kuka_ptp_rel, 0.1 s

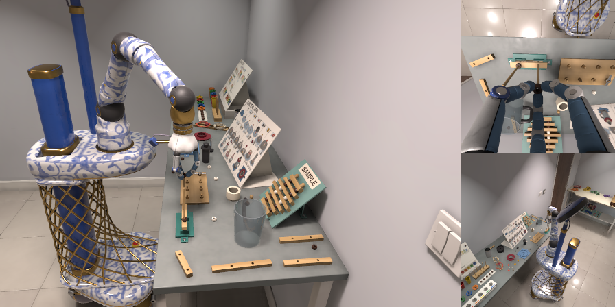R joints 54 30 1 85 -1 65 -114, 367 -406 192, 0 0 -100, 47 88 0, 12, tips 0 -14 146, 12 7 146, -12 7 146. Torso joints 573. Base. Camera 384 -1266 701, 14 88 -45, 99 -13 5

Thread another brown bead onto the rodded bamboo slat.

PTP_REL {A1 0.09, A2 0.04, A3 0.00, A4 0.12, A5 0.01, A6 -0.16, A7 -0.09}
GRIP(0.0)
